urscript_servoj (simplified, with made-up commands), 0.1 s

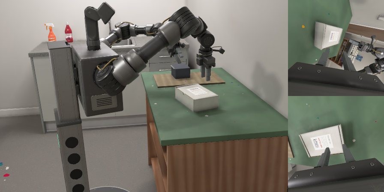R joints 128 10 -126 83 -56 36 -15, 602 -108 183, 10 12 -99, 2 -99 -12, 40. L joints 110 47 -107 87 -33 49 -18, 598 190 215, 2 -85 -53, 1 -53 85, 41. Torso joints 645. Base. Camera -176 -1429 652, 29 89 -35, 94 -33 -4
right: servoj([2.2306, 0.1761, -2.1909, 1.4558, -0.9825, 0.6354, -0.2571])
right: rq_move(163)
left: servoj([1.9143, 0.8239, -1.8605, 1.5227, -0.5711, 0.8626, -0.3194])
left: rq_move(161)
set_torso([0.645])
set_base([0.000, 0.000, 0.0000])

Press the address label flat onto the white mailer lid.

halt
